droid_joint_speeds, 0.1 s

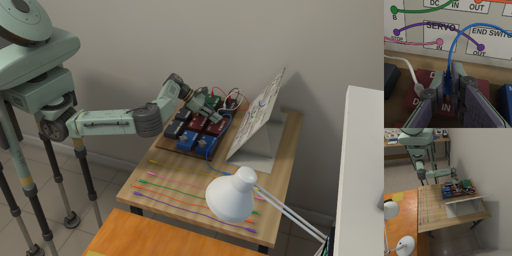R joints -13 103 -98 106 -132 88 101, 613 515 82, 74 29 -60, 37 -93 2, 9. Torso joints 582. Base. Camera 1243 -664 1059, -43 66 -61, 84 54 0

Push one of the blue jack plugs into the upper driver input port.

[0.00, 0.00, 0.00, 0.00, 0.00, 0.00, 0.00, 1.00, 0.000, 0.000, 0.000, 0.00]
